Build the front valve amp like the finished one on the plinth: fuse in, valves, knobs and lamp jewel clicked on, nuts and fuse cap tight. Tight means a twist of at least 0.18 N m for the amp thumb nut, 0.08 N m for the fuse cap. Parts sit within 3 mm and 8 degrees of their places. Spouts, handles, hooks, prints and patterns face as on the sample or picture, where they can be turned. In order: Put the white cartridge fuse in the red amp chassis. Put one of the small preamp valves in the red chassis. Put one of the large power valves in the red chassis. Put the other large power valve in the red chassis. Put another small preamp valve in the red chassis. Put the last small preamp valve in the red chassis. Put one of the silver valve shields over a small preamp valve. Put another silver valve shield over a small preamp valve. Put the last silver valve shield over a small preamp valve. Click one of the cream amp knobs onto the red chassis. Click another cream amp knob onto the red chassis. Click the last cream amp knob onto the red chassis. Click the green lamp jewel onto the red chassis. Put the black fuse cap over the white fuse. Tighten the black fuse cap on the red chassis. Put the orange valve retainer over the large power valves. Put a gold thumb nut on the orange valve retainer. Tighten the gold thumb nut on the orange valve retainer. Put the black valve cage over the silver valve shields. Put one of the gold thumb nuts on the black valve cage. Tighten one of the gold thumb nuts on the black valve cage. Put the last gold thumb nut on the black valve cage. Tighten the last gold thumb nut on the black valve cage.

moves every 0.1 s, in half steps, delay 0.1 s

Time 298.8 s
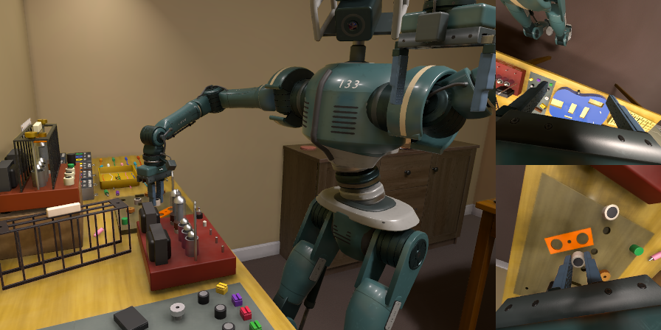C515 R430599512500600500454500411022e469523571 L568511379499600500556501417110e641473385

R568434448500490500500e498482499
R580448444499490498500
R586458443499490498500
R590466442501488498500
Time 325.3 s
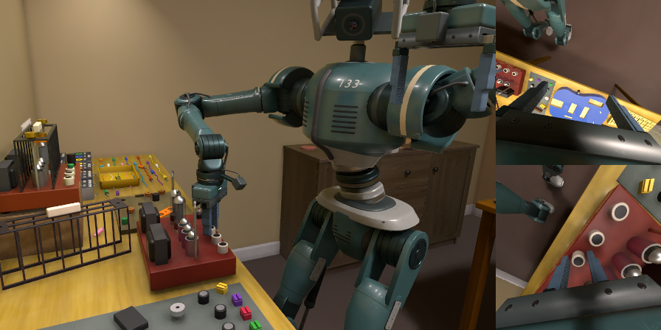C515 R477600456500600500469500405033e454529524 L568511379499600500556501417110e641473385

R498456501
R491426505
R484406509500500500494
R469400517502498499500
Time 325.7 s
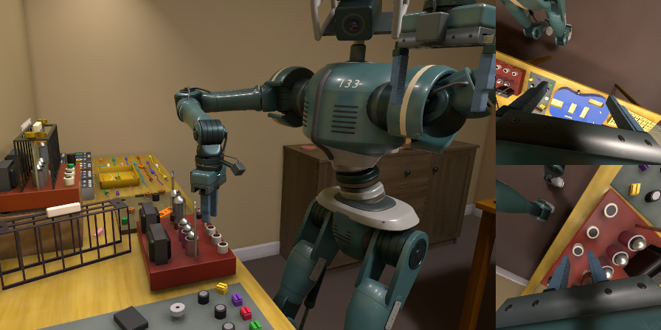C515 R475585456500600500469500405030e453522527 L568511379499600500556501417110e641473385

R455406525502496499500
R437416534500494500500
R424430540500494500500e509462554
R415448545500492500500
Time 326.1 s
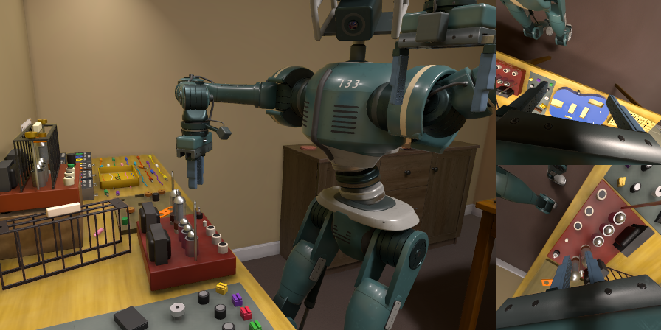C515 R463568463500600500473500404027e454514537 L568511379499600500556501417110e641473385

R407462547502492499500
R404480550502492499500
R402492550500492500500
R402510550501490502500
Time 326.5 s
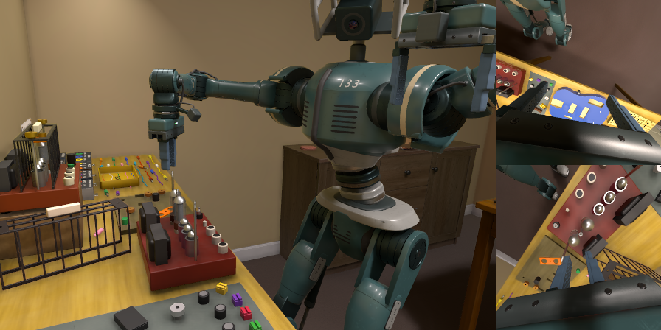C515 R443562473501600500478501402027e456513546 L568511379499600500556501417110e641473385

R403524548501490502500
R407540547500492500500
R413552545500492500500
R422568541501494502500
